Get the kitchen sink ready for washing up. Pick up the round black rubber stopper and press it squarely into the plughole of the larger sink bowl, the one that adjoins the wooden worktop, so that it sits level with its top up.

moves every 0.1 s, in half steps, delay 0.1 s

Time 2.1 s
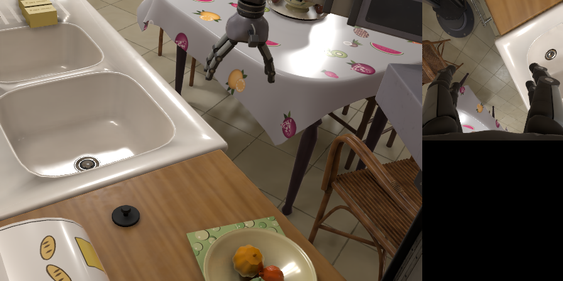C538 R536649503500600500401500488126t518426647i518574647m482574647r482426647e559587494

hold
R492500488t500506500i500494500m500494500r500506500
R478500467t500512500i500489500m500489500r500511500
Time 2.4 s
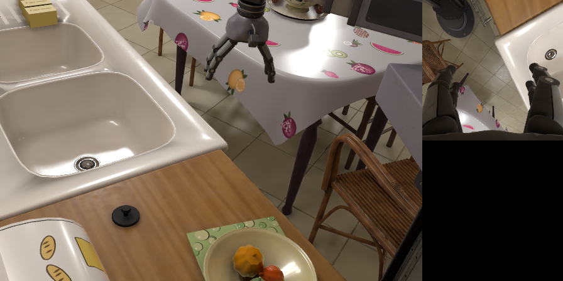C538 R536649503500600500401500488126t518426647i518573647m482573647r482426647e559587494

R463500443t500511500i500489500m500489500r500511500
R450500424t500509499i500490499m500490499r500511499
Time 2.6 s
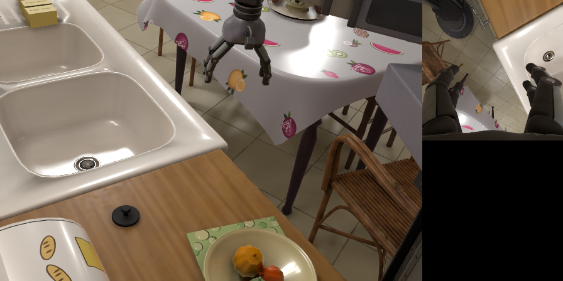C538 R533649499500600500401500488115t518435647i518565647m482565647r482435647e557587492

R443500414t500506500i500489500m500489500r500511500
R442500412t500505500i500489500m500489500r500511500
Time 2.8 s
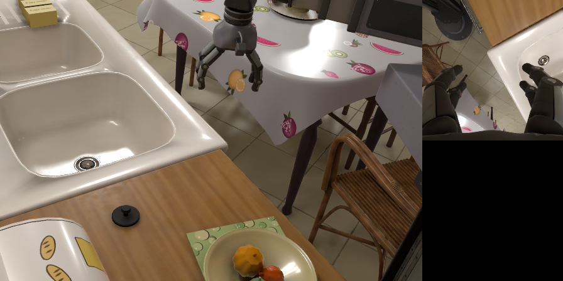C538 R527649491500600500401500488104t518440647i518559647m482559647r482441647e552587485

R441500410t500506500i500488500m500488500r500512500
R442500412t500507500i500489500m500489500r500511500
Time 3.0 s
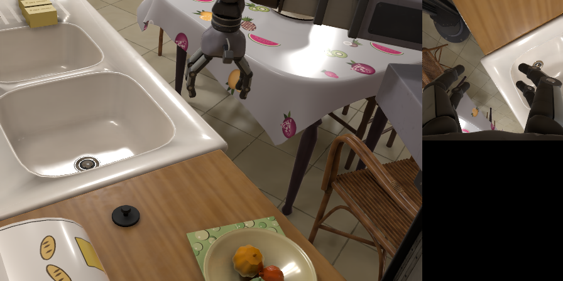C538 R521649481500600500401500488094t518443647i518553647m482553647r482448647e547587478

R441500410t500508500i500489500m500489500r500511500
R441500410t500508500i500488500m500488500r500512500
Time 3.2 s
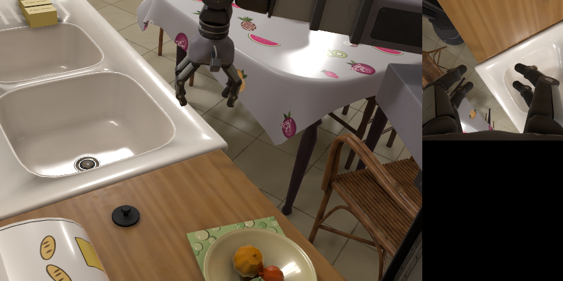C538 R515649472500600500401500488082t518448647i518546647m482546647r482454647e541587470

R441500410t500508500i500488500m500488500r500512500
R442500412t500509500i500488500m500488500r500512500
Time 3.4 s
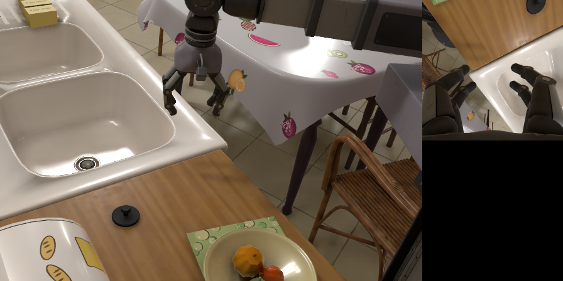C538 R508649463500600500401500488071t518453647i518539647m482539647r482461647e534587463

R442500412t500509500i500488500m500488500r500512500
R442500412t500510500i500495500m500495500r500505500
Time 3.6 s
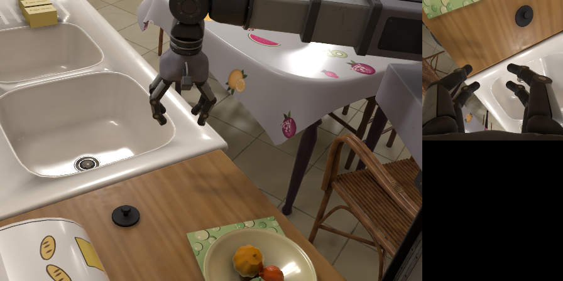C538 R502649453500600500401500488058t518458647i518532647m482532647r482468647e528587455

R440500411t500512500i500494500m500494500r500506500
R442500412t500512500i500496500m500496500
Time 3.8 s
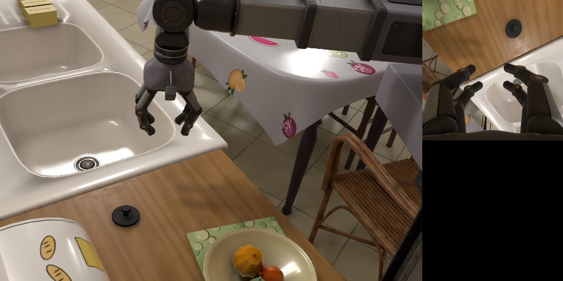C538 R496649444500600500401500488048t518464647i518528647m482528647r482472647e522587447

R445500415t500502500i500494499m500494499r500506499
R450500422t500510497i500482495m500482495r500518495
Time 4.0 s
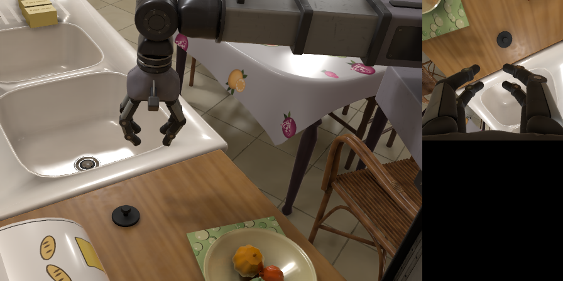C538 R489649435500600500401500488037t518472647i518525647m482525647r482475647e516587439

R459500438t500504500i500499500m500499500r500501500
R470500455t500509498i500492498m500492498r500508498
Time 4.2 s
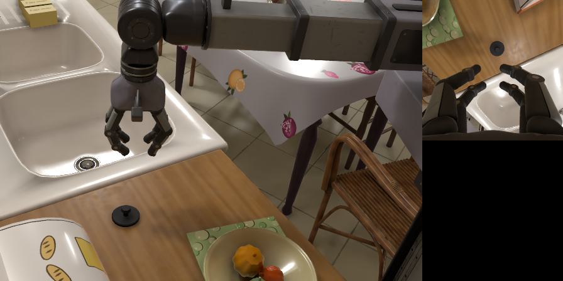C538 R484649427500600500401500488026t518475646i518517645m482517645r482483645e510587432

R483500474t500499501i500508502m500508502r500492502
Rt500499501
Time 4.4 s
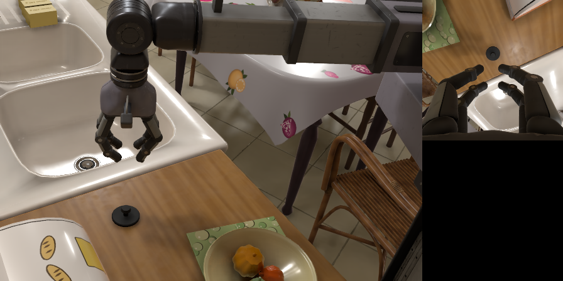C538 R481649423500600500401500488023t518479645i518517645m482517645r482483645e506587428

hold
hold
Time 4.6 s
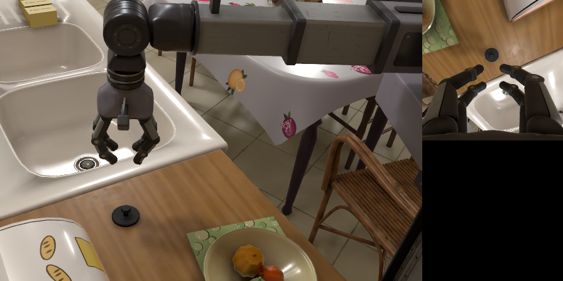C538 R481649422500600500401500488029t518477646i518522646m482522646r482479646e505587426

hold
R500504500r500499500
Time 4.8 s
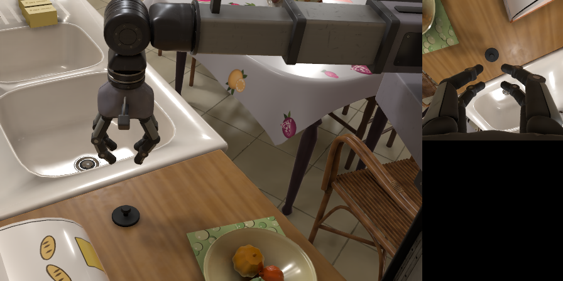C538 R481649423500600500401500488031t518476647i518523646m482523646r482477646e506587427

R500516500e500516500
R500532500e500532500
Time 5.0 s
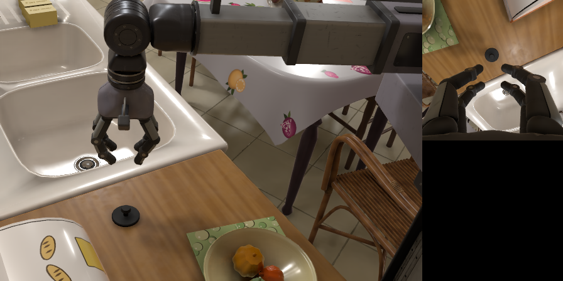C538 R481649423500600500401500488031t518476647i518523646m482523646r482477646e506587427

R500546500e500542500
R500558500e500546500
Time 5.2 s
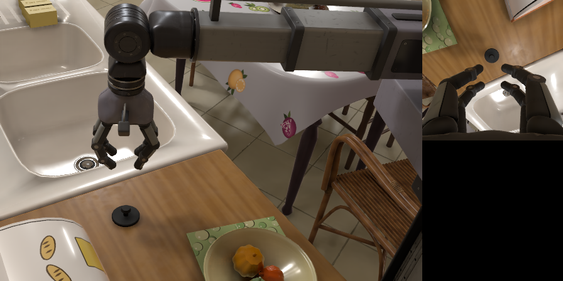C538 R481653423500600500401500488031t518476647i518523646m482523646r482476646e506590427

R500560500e500546500
R500558500e500546500
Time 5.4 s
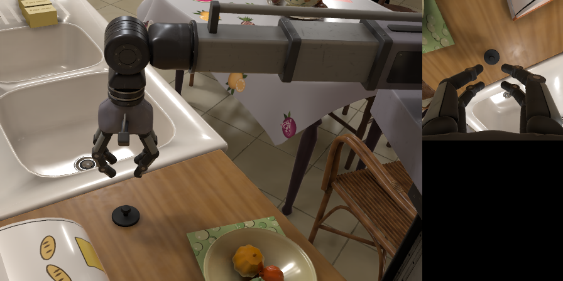C538 R481658423500600500401500488031t518476647i518523646m482523646r482476646e506595427

R500558500e500544500
R500558500e500546500
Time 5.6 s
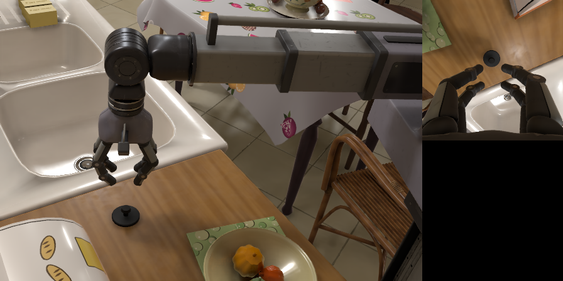C538 R481663423500600500401500488031t518476647i518523646m482523646r482476646e506600427

R500560500e500546500
R500556500e500544500
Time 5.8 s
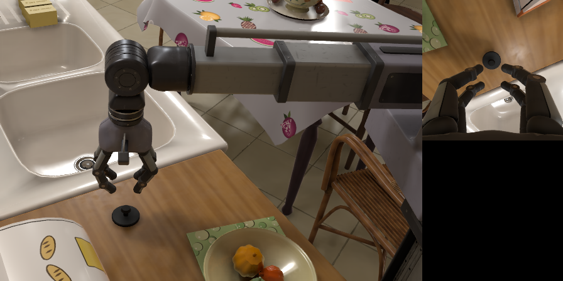C538 R481668423500600500401500488031t518476647i518523646m482523646r482476646e506605427

R500548500e500544500
R500536500e500536500
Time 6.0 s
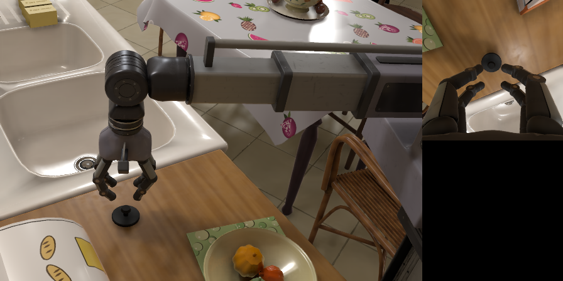C538 R481673423500600500401500488031t518476647i518523646m482523646r482476646e506610427

hold
hold
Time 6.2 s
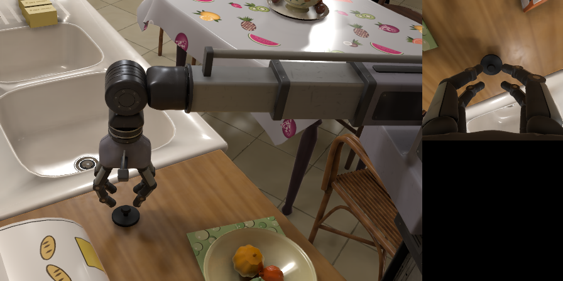C538 R481677423500600500401500488031t518476647i518523646m482523646r482476646e506615427

hold
hold
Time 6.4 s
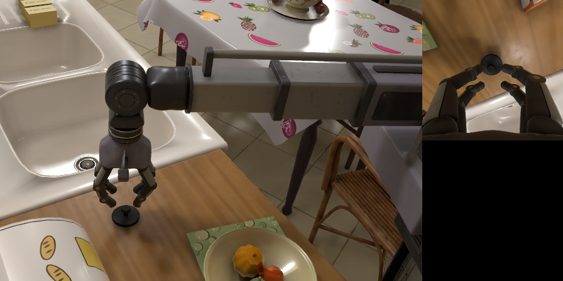C538 R481676423500600500401500488031t518476647i518523646m482523646r482476646e506615427

R500500513
R502500523
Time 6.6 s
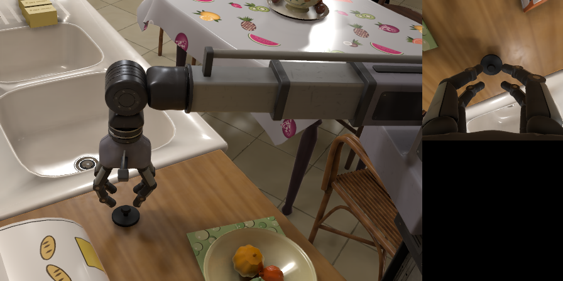C538 R481676423500600500401500488031t518476647i518523646m482523646r482476646e506615427

R501500521
hold
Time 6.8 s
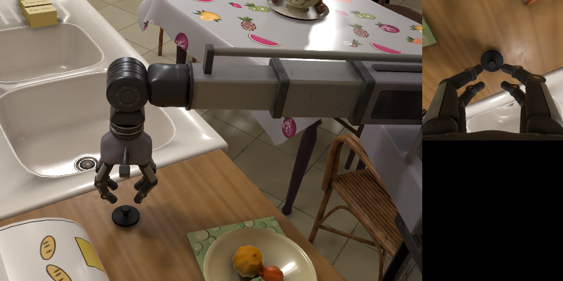C538 R481676426500600500401500488031t518476647i518523646m482523646r482476646e506615429

hold
hold
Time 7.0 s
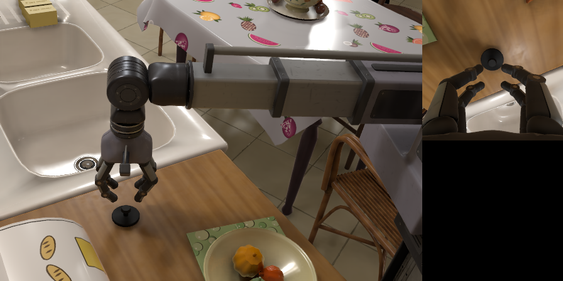C538 R481676426500600500401500488031t518476647i518523646m482523646r482476646e506615430

hold
R500510500e500510500
R500526500e500526500
R500538500e500538500
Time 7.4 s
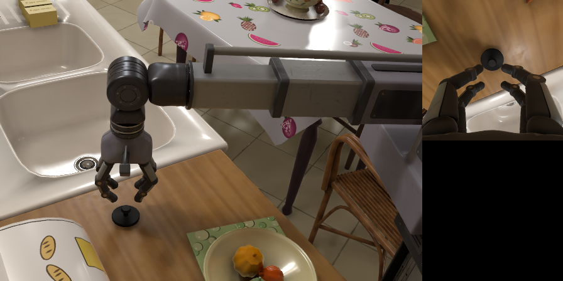C538 R481677426500600500401500488031t518476647i518523646m482523646r482476646e506615430

R500538500e500536500
R500522500e500522500
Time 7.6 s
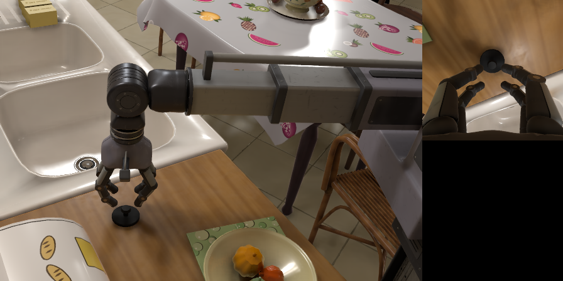C538 R481681426500600500401500488031t518476647i518523646m482523646r482476646e506619430

hold
hold
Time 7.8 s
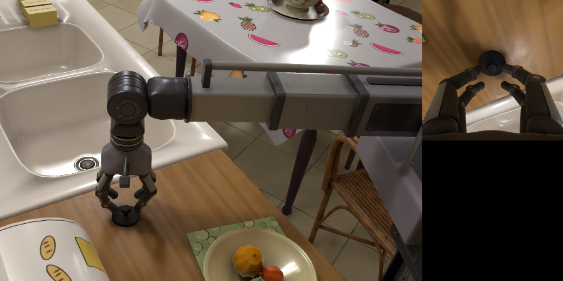C538 R481684426500600500401500488031t518476647i518523646m482523646r482476646e506622430

hold
hold
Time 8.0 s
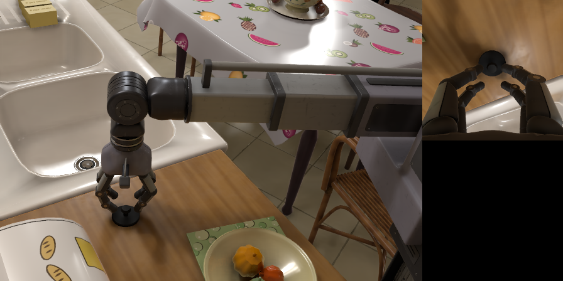C538 R481683426500600500401500488031t518476647i518523646m482523646r482476646e506622430

Rt500504500i500497500m500497500r500503500
Rt500509500i500492500m500492500r500508500
Rt500512500i500488500m500488500r500511500
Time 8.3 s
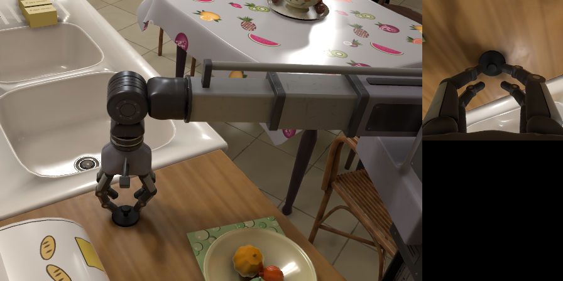C538 R481683426500600500401500488028t518478647i518522646m482522646r482478646e506622430

Rt500504499i500495499m500495499r500504499
Rt500511495i500484494m500484494r500516494
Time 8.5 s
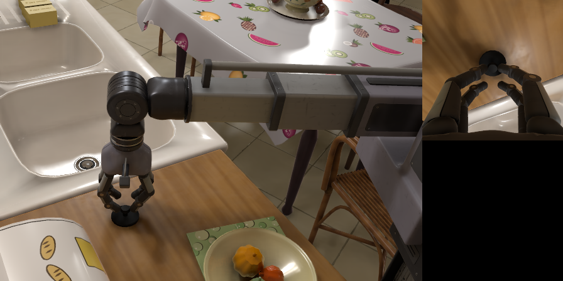C538 R481683426500600500401500488015t518485647i518516647m482515647r482484647e506622430

Rt500519490i500473486m500475487r500526487
Rt500524488i500468482m500471483r500530483
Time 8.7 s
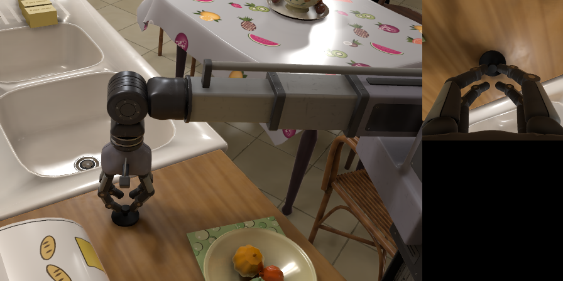C538 R481683426500600500401500488012t518486646i518514646m482509644r482491644e506622430

Rm500478487r500522487
Rt500523488i500468482m500478487r500522487
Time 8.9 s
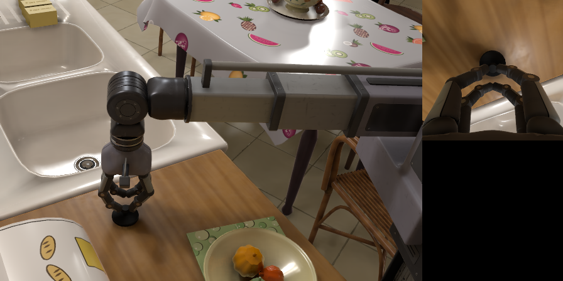C538 R481683426500600500401500488010t518488645i518513645m482505642r482495642e506622430

Rt500522489
Rr500522488
Rt500520490i500470484m500479489r500521489
R500490500e500490500
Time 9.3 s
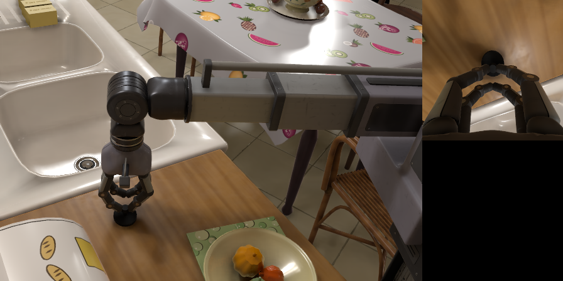C538 R481683426500600500401500488008t519489645i518513645m482505642r482495642e506622430

R500472500t500518491i500472485m500481489r500519489e500472500
R500456500t500517492i500474487m500482490r500518490e500458500
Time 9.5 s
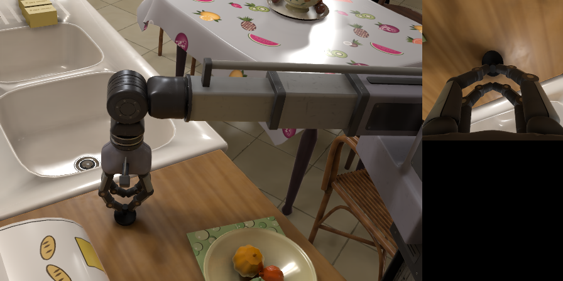C538 R481682426500600500401500488007t519489645i518512645m482505643r482495643e506621430

R500452500t500516492i500476488m500484491r500516491e500454500
R500458500t500515493e500458500
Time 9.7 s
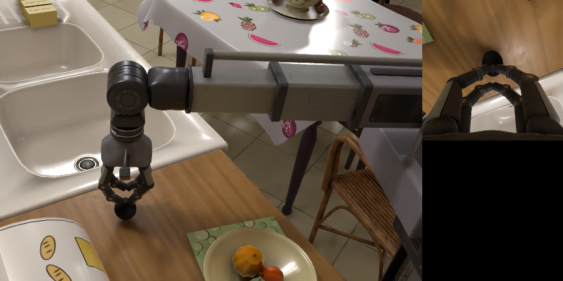C538 R481677426500600500401500488007t519489645i518512645m482505643r482495643e506617430

R500472500i500478489m500485492r500515492e500472500
R500488500i500479490m500486493r500514493
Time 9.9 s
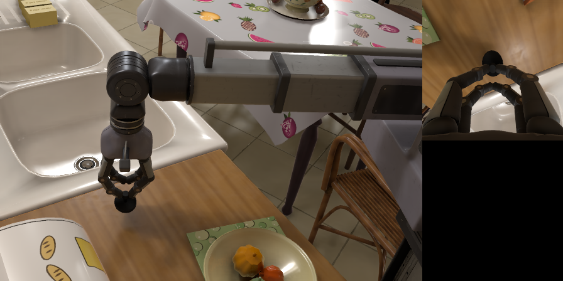C538 R481673426500600500401500488007t519489645i518512645m482505643r482495643e506612430

Rt500514493m500487493r500513493
hold
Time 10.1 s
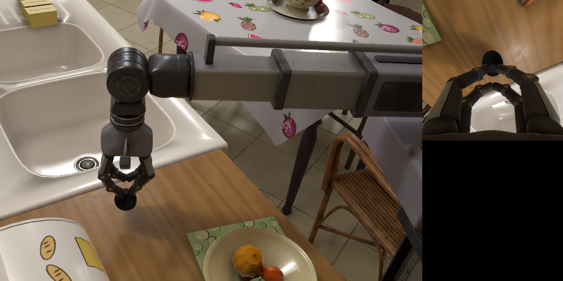C538 R481672426500600500401500488007t519489645i518512645m482505643r482494643e506611430

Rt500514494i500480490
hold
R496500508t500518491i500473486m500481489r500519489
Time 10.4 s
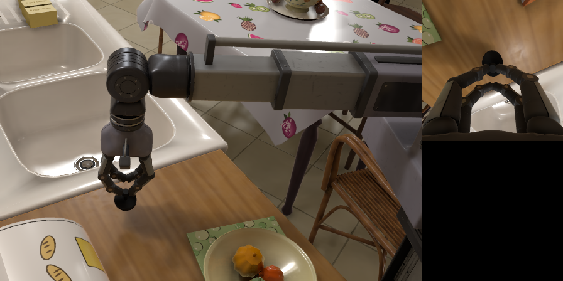C538 R481672426500600500401500488008t519489645i518512645m482505643r482494643e506611430

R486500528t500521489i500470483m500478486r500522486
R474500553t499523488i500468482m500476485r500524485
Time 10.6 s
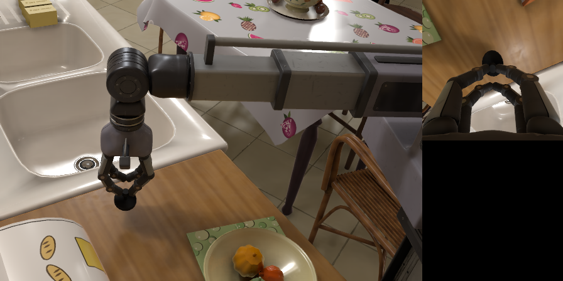C538 R481672426500600500401500488007t519489646i518512645m482505643r482495643e506611430

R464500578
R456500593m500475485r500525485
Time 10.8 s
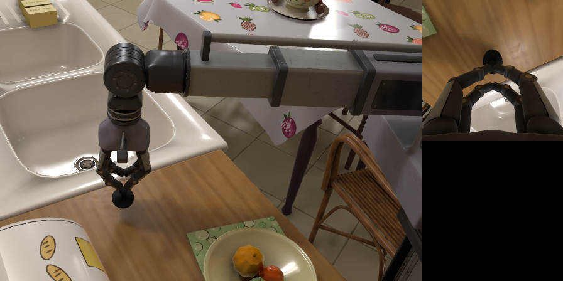C538 R479672432500600500401500488000t519495643i518505642m482505643r482495643e503611434

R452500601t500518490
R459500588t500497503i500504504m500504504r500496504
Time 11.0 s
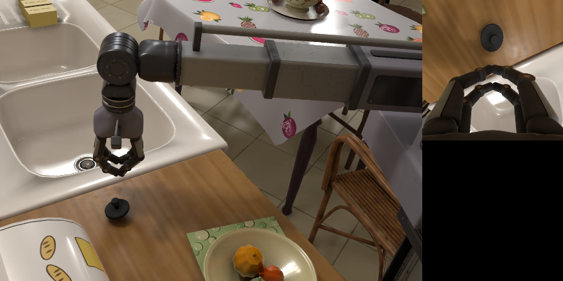C538 R474672441500600500401500488000t518495644i518504642m482505643r482495643e499611443

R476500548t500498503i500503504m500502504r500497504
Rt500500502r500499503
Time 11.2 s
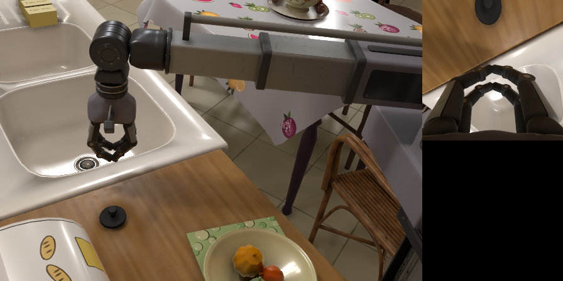C538 R470672451500600499401500488000t518494644i518505643m482505644r482494643e495611451

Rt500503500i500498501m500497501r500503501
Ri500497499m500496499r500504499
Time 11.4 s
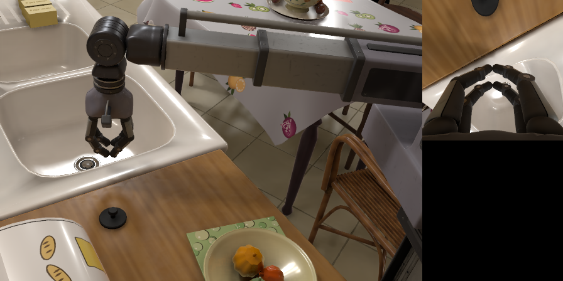C538 R469672453500600500401500488000t518492647i518508646m482507646r482492646e494611453

R501500491t500500499i500499499m500498498r500501498
R507500470t500493500i500506500m500506499r500494499
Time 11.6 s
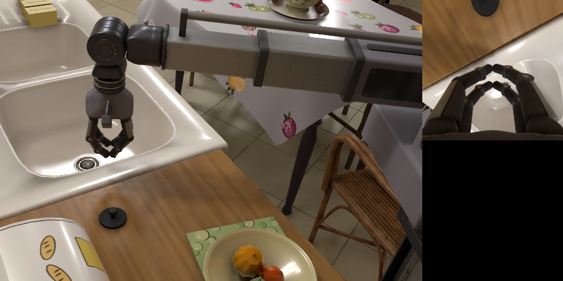C538 R469672453500600500401500488000t518494647i518507647m482507647r482493647e494611453

R513500445t500486500i500514500m500515500r500486500
R516500425t500484501i500516501m500517501r500484501
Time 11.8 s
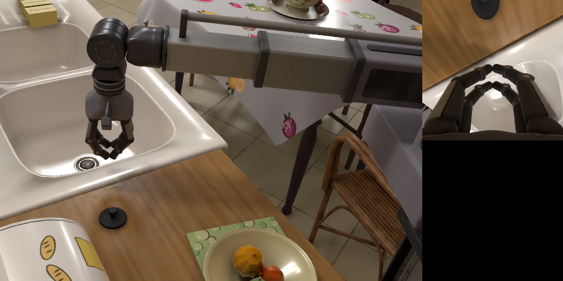C538 R469672450500600500401500487000t518492646i518508646m482507646r482492646e494611450

R519500413t500489500
R519500409
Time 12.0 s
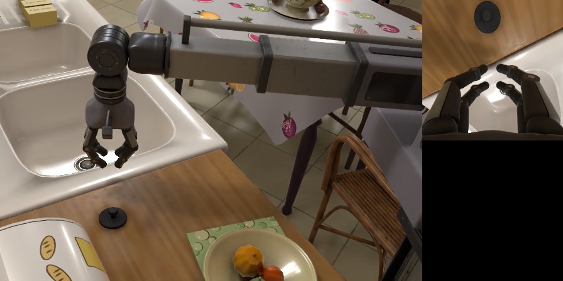C538 R471672443500600500401500487021t518481647i518518646m482517646r482482646e496611444

R519500419
R512500443
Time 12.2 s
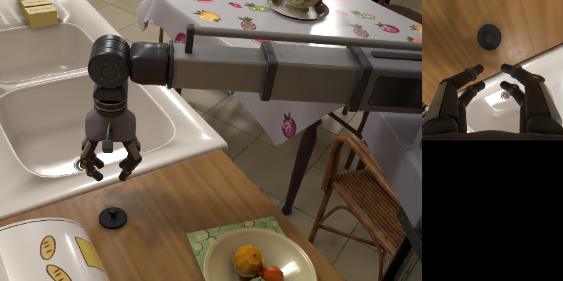C538 R473672433500600500401500488031t518476647i518523647m482523647r482477647e498611435

R507500470
R502500489
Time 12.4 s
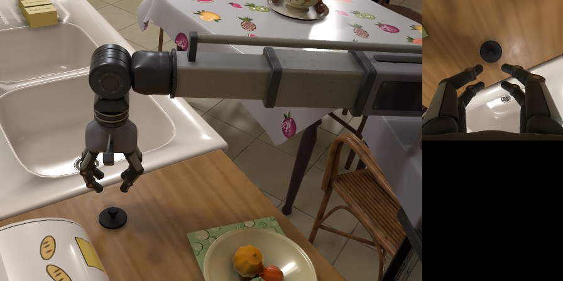C538 R474672427500600500401500488032t518476647i518524647m482524647r482476647e499611430

hold
hold
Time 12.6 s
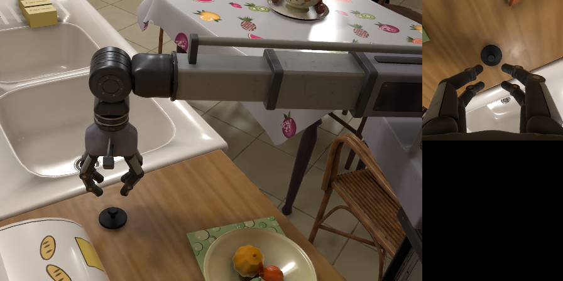C538 R474672425500600500401500488032t518476647i518524647m482524647r482476647e499611429

hold
R502500495
R505500490
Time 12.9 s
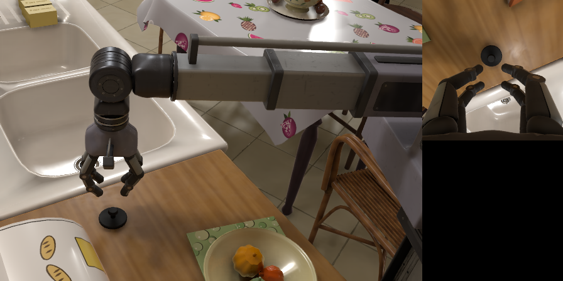C538 R475672425500600500401500488032t518476647i518524647m482524647r482476647e499611429

R505500490
hold
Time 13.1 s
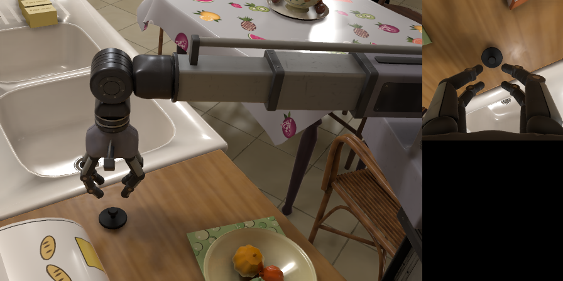C538 R475672424500600500401500488032t518476647i518524647m482524647r482476647e500611428

hold
hold
R500504500
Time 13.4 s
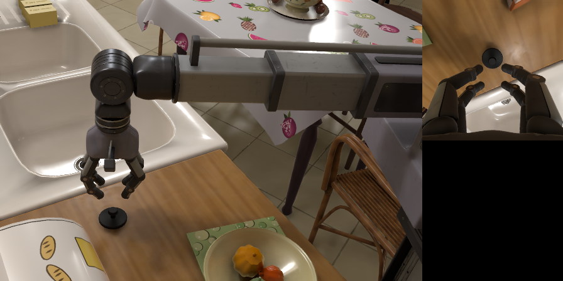C538 R475672423500600500401500488032t518476647i518524647m482524647r482476647e500611427

R500518500e501518502
R500536500e500534500
